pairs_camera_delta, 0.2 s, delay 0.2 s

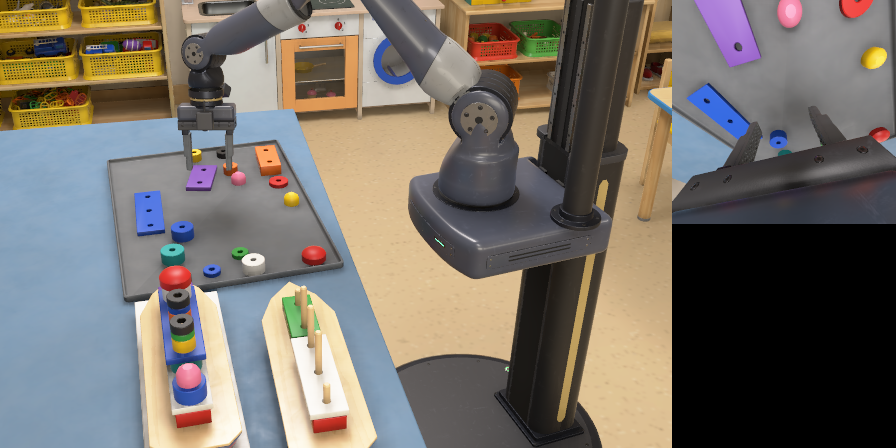R -256 -122 1692, 0 95 31, 100 0 2, 68. Base. Camera 865, 0 -86 -51

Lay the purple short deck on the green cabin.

position x=-35 y=-15 z=+85 rotation rx=+1.9 ry=+1.1 rz=+0.6 | base forward=+0 left=+0 turn_left=+0.0
